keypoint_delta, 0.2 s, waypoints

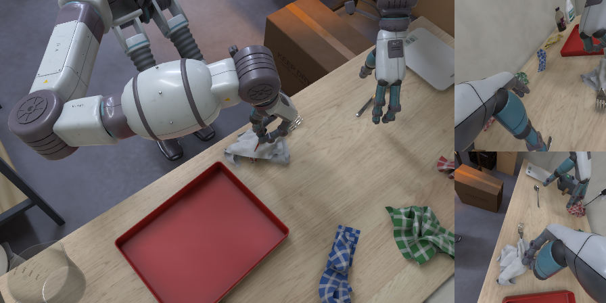R 79 816 527, -33 94 -9, 90 34 27, 0, tips 20 61 146, 35 57 152, 4 63 153. L 367 794 626, 1 100 -1, -10 1 99, 119, tips 22 14 152, 30 -129 154, 6 -130 155. Base. Camera 1790, 0 87 50, 100 0 0

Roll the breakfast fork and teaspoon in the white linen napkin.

R500500500t501498502i496502501m502499499 L493504501490500490500500510t499490501i499506501m500506500 B500500500
